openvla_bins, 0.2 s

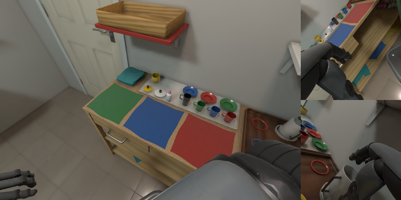R 668 126 535, -13 27 95, -25 -94 23, 96, tips 17 -10 122, 29 102 125, 6 104 124, -19 118 117. L -370 266 326, 0 66 75, -79 45 -41, 96, tips 17 13 122, 29 -106 123, 6 -107 125, -18 -107 121. Base. Head -28 48. Camera 603, 0 -67 -74

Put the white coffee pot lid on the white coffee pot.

128 129 127 128 129 128 255 128 128 128 128 128 128 128 128 128 128 128 128 128 128 128 128 128 128 255 128 128 128 128 128 128 128 128 128 128 128 128 128 128 128 128 128
